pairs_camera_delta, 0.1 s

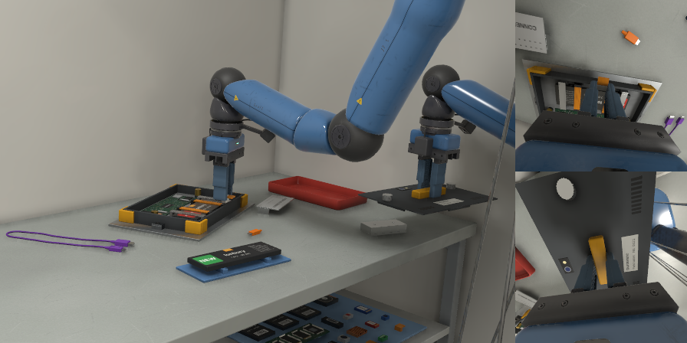R 359 38 1577, -6 97 22, 63 20 -75, 21. L -72 45 1570, -6 97 22, -35 19 -92, 17. Base. Camera 1317, 6 -97 -22

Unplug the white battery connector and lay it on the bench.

R: position x=+0 y=-1 z=+0 rotation rx=+0.0 ry=+0.0 rz=+0.0 grip=-21 | L: position x=+27 y=+24 z=-10 rotation rx=-0.2 ry=+0.0 rz=-0.3 grip=-17 | base forward=+0 left=+0 turn_left=+0.0
